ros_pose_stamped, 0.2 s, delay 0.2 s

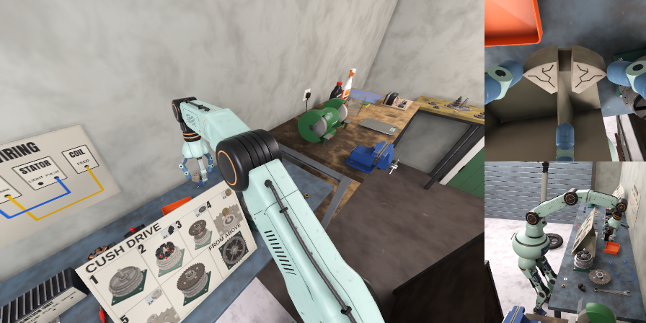R 583 74 1052, -22 2 -98, -49 -87 9, 76, tips 0 -48 147, 41 24 147, -37 21 146. Base. Camera 50 171 1534, 69 -36 -63, -46 -89 0
pose: {position: {x: 0.5829, y: 0.0745, z: 1.0516}, orientation: {x: 0.961, y: -0.255, z: -0.107, w: 0.020}}
gripper: {position: 0.0763}
thumb: {thumb_x: 0.0000, thumb_y: -0.0481, thumb_z: 0.1469}
index: {index_x: 0.0406, index_y: 0.0245, index_z: 0.1469}
middle: {middle_x: -0.0371, middle_y: 0.0213, middle_z: 0.1464}
base: {forward: 0.0000, left: 0.0000, turn_left: 0.000}

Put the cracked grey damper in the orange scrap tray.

pose: {position: {x: 0.5789, y: 0.1679, z: 1.0271}, orientation: {x: 0.939, y: -0.321, z: -0.121, w: 0.017}}
gripper: {position: 0.0722}
thumb: {thumb_x: 0.0000, thumb_y: -0.0451, thumb_z: 0.1465}
index: {index_x: 0.0376, index_y: 0.0212, index_z: 0.1467}
middle: {middle_x: -0.0370, middle_y: 0.0214, middle_z: 0.1466}
base: {forward: -0.0002, left: 0.0000, turn_left: 0.000}
